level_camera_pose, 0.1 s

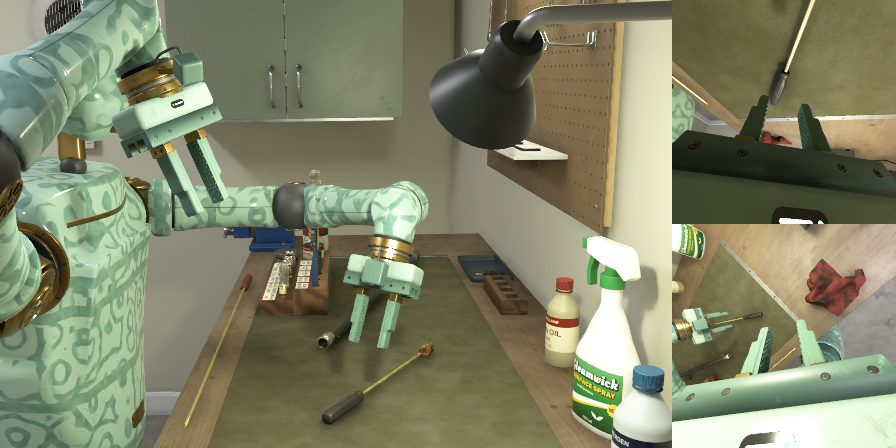R -151 134 805, 37 93 0, -54 22 -81, 32. L 45 395 1045, -25 90 -36, 87 5 -49, 38. Base. Camera 1397, 0 20 98, 100 1 0
R462534451537593500446522419032 L511599511475590464587505451038 B500500500

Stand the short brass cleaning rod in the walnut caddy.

L511602511476590465583500444038
